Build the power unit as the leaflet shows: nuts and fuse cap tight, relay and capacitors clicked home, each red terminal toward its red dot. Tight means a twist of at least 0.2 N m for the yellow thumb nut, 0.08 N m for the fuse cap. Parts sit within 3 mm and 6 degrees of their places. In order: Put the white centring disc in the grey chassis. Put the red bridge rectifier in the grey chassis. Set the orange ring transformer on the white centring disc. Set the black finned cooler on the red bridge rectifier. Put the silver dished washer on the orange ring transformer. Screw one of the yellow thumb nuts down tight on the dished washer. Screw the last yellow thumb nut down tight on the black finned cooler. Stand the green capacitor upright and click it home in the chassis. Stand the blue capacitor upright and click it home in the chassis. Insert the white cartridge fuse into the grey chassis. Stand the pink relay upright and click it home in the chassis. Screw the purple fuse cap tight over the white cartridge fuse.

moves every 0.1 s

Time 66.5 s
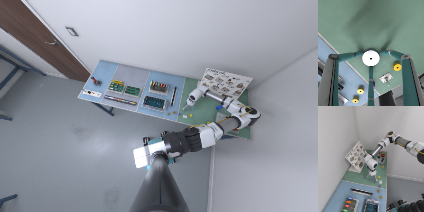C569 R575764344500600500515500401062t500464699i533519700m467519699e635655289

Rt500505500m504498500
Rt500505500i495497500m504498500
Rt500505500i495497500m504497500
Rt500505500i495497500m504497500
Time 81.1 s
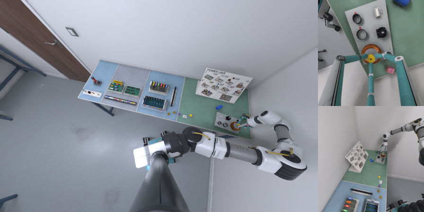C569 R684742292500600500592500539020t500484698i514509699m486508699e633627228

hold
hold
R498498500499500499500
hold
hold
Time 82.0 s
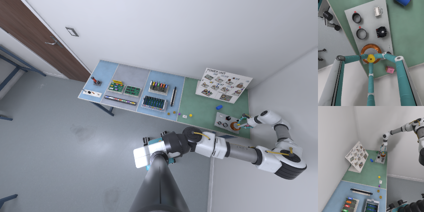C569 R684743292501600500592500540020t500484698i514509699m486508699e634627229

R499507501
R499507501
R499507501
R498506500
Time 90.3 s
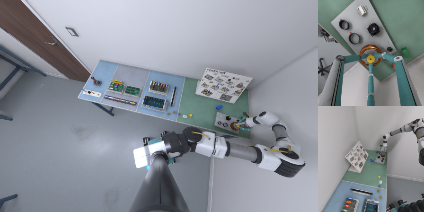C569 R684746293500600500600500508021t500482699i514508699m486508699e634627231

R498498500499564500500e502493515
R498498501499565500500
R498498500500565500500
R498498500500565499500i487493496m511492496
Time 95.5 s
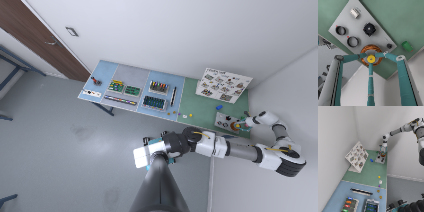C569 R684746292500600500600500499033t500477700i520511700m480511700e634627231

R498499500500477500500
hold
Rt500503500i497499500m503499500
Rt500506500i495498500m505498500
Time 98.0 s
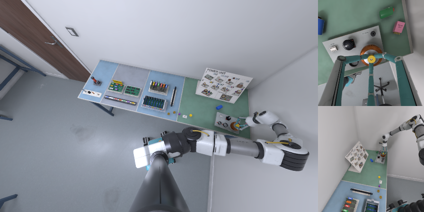C569 R684746293499600499540500408021t500485699i515509699m485509699e634621238

R499498501500565499500
R499498500500565499500
R499498500500565500500
R500498500500565500500
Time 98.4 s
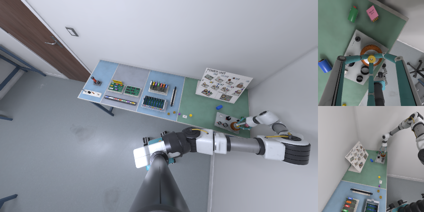C569 R684746293499600500464500407021t500485699i515509699m485509699e633616243

R500498500500565500500
R499498500500565499500
R499498500500565499500e499495519
R499498500500565500500t500510497i482493494
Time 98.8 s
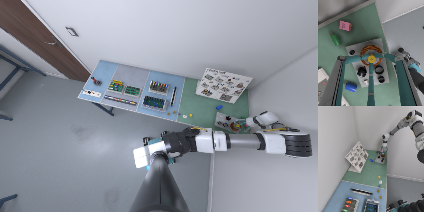C569 R685746292500600500406500467021t500486699i516509700m485509699e632611249

R499498500500565500500
R498498499500565500500
R498498500500565500500
R498498500500565500500
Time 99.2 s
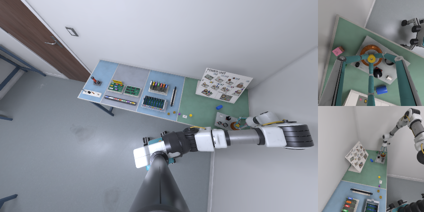C569 R685746292500600500410499543021t500485699i516509700m486509699e630607256

R498498500500564500500i481493493
R498498500500564499500
R497498501500564499500
R497498501500565499500
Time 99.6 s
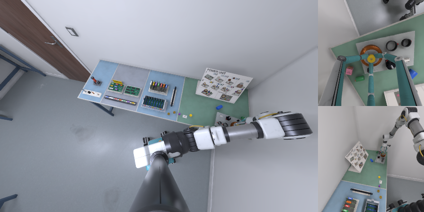C569 R685746292500600500464500593021t500484699i515509699m486509699e628604265

R498498501501562500500t500509497i486495495m512494496e498502523
R498498501501548500500t500503499i496498499m504498499
R498498501501528500500t500500499i501500500m500501500
R499498500500494500500t500499500i502501500m499501500
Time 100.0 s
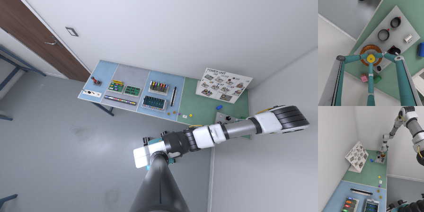C569 R684747292501600500515500599024t500482699i516508699m484509700e627603271

R498498500500463500500i502502500m499501500
R499498500500443500500t500499500i502502500m498501500
R499498499500435500500t500496500i503502500m496502500
R499498499500434500500t500496500m497502500
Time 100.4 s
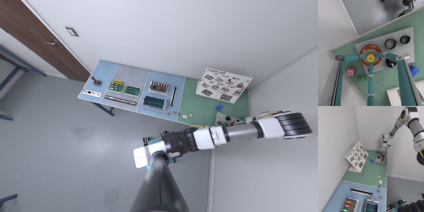C569 R684746292500600501453499588031t500479700i519511699m481511700e628604265

R499499499500434500500e510516475
R499499499500434500500
R499499500500434500500
R499499499499434499500
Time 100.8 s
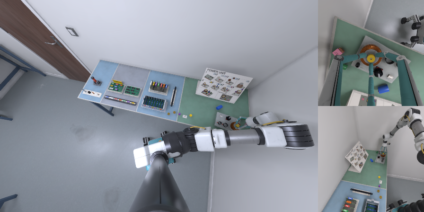C569 R684746292499600501404499529033t500477700i520511699m480512700e630607256

R498499500499434499500
R499499500500434500500
R499498500500434500500
R499498500500435500500
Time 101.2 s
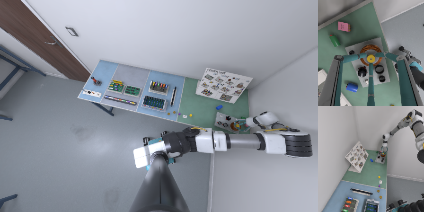C569 R684746292499600500412500453033t500477700i520511699m480512700e632611249

R499498500500435500500e507521481
R498499500500434500500
R498499500500434500500
R499499499500434500500
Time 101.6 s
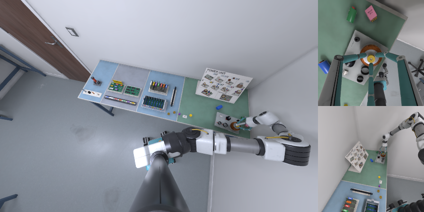C569 R684747292499600500471500404033t500477700i520511699m480512700e633616242

R498499500500434500500
R498499500500434500500
R498499500500434499500
R499498500500434499500
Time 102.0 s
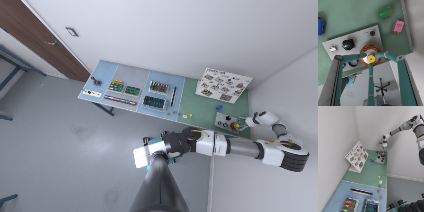C569 R684747292500600500548500412033t500477700i520511699m480512700e634621237

R499498500500434500500
R499498500499434500500e504523491
R499499500500434500500
R498499501500434500500
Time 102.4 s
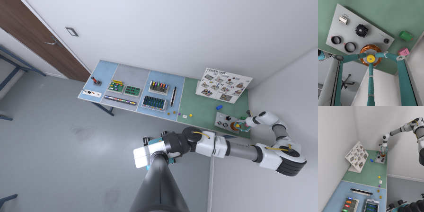C569 R685746292500600500596500472033t500477700i520511699m480512700e634626232

R498499500500438500500
R498499501500456500500
R498499500500477500500
hold
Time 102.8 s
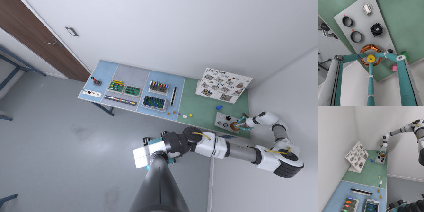C569 R684747292500600500598500520033t500477700i520511699m480512700e634629230

Rt500503500i498499500m503498500
Rt500505500i496498500m505497500
Rt500505500i496498500
Rt500505500i496498500m505497500
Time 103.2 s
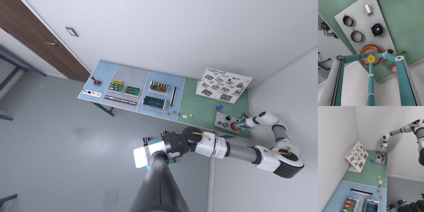C569 R684747292500600500598500520023t500482700i516509700m485509700e634629229

Rt500505500i496498500m505497500
Rt500502499i497499499m503498499
Rt500507497i492495497m509495496
R499499501t500511496i486492495m515491494
Rt500513496i484491494m516490493
Ri485491494m516491494
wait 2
R498498501500521500500
R498498501500542500500
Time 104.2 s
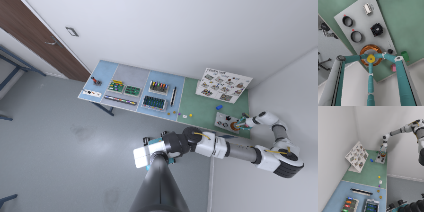C569 R684747292500600500599500515021t500483699i515508699m486508699e634629230

R498498501500559500500
R498498501500564500500
R499498501500565500500e502494515
R499498501500565500500
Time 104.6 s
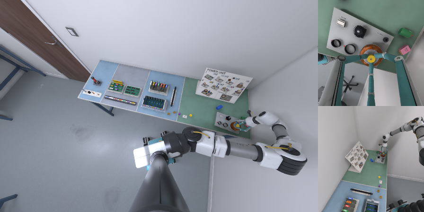C569 R684747292500600500584500446020t500484699i515508699m486509699e634624234

R499498501500565500500
R499498501500565499500
R499498501500565499500
R499498501500565500500
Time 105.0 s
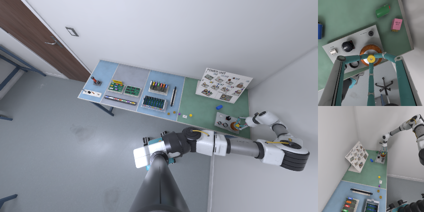C569 R684747292500600500523500403020t500484699i515508699m486509700e634620238

R499498500500565500500t500511496i485493494m515489493e501494517
R499498500500565500500
R499498500500565500500
R499498500500565500500
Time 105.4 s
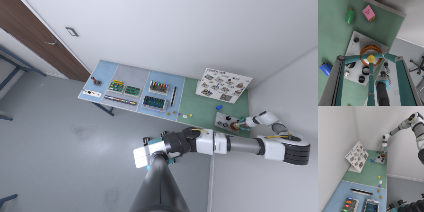C569 R684747292499600500448500414020t500484699i515509699m487509699e633616244

R499498500500565500500
R499498500500565500500
R499498500500565500500
R498498500500565500500
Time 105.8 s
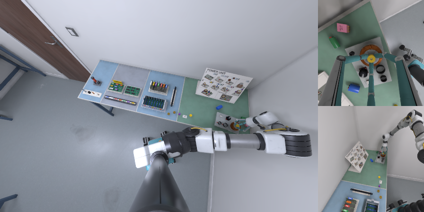C569 R684747292499600500403499475020t500484699i515509699m487509699e632611250

R498498500500565500500
R498498501500565500500i483493494m514489494e498497523
R498498501500565500500
R498498501500565500500
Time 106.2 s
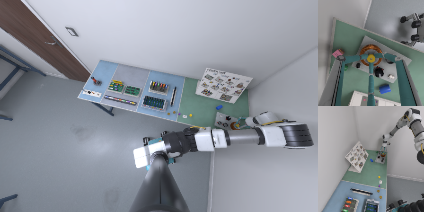C569 R684747292500600501413499550020t500484699i516508699m487508699e630607258

R498498500500565500500
R498498501500565500500
R498497501500564500500e498501525
R498498501500562500500t500509497i488495496m510492496
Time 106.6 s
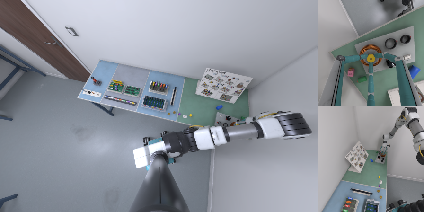C569 R684747292500600500473500596020t500483699i515508699m486508699e628604266

R498498501500548500500t500503499i496499499m504498499
R498498501500528500500t500500499i501501500m500501500
R498498500500493500500t500499500i502501500m499501500
R498498500500463500500i502502500m499501500
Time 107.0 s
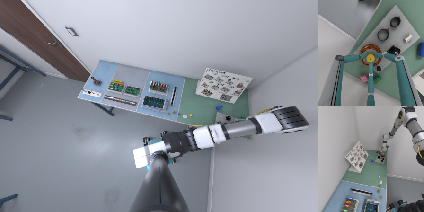C569 R684747292500600500512500599024t500480699i516508699m485508699e627604270

R499498499500442500500t500499500i503502500m499502500
R499498499500435500500t500498500m498502500
R499498499500434500500
R499499499500434500500t500499500e510516475
